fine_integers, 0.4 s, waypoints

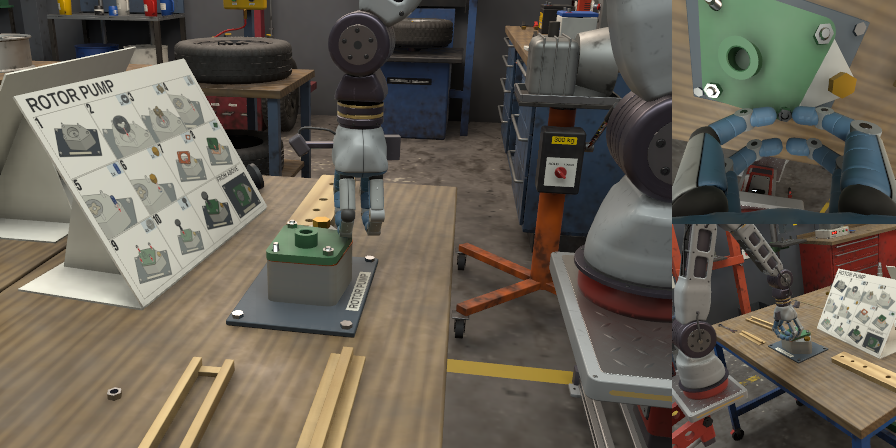R 677 -2 77, 1 0 -100, 26 -96 0, 15, tips 19 -15 130, 18 16 131, -18 9 128, -18 -10 128. Base. Camera 554 849 405, 16 -92 -34, -98 -18 1
67699,-242,7701,31113,4162,183,1498,1877,-1465,13031,1842,1633,13090,-1842,948,12791,-1842,-970,12797,0,0,0

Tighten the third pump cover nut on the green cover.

68932,-1442,7701,25310,18430,174,1551,1878,-1544,13024,1842,1547,13090,-1842,1399,12993,-1842,-1321,13000,-1,-3,-1
